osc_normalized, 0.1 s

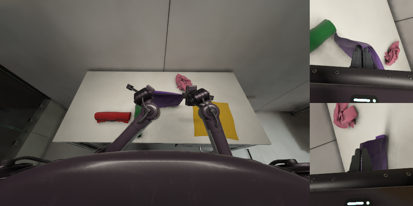R 533 -201 1083, 64 1 -77, -77 0 -64, 2. L 524 49 1097, 63 0 -77, 62 -59 51, 2. Base. Head 0 58. Camera 124 -1 1642, 53 0 -85, 0 -100 0

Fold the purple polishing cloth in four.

[-0.049, 0.001, -0.050, -0.001, 0.016, -0.011, 0.94, -0.059, 0.002, -0.057, -0.013, 0.004, 0.021, 1.00, 0.000, 0.000, 0.000, 0.000, 0.000]
